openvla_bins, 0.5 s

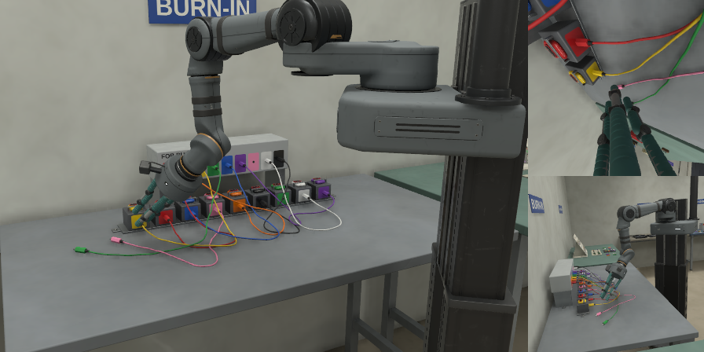R -313 103 1318, -65 58 50, 62 78 -11, 28. Base. Camera 526, 0 -96 -26

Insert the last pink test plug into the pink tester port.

119 150 132 128 124 127 57 128 128 128
